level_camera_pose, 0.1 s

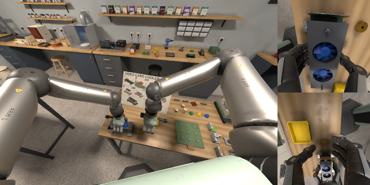R 66 584 259, -1 100 0, -20 -1 -98, 44, tips 0 -31 145, 23 29 146, 0 30 147, -23 30 146. L -127 671 297, -1 100 0, 20 0 98, 76, tips 0 48 145, 23 -46 147, 0 -46 147, -23 -46 147. Base. Head -10 46. Camera 704, 0 72 69, 100 0 0
R517646315499600500480499402044t500500500i500500500m500500500r500500500 L468668324499600500520500598076t500500500i500500500m500500500r500500500 B500500500 E500500

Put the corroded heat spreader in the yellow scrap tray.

R517646315499600500480499402045 L468668324499600500520500598065t500494500i500505500m500505500r500505500
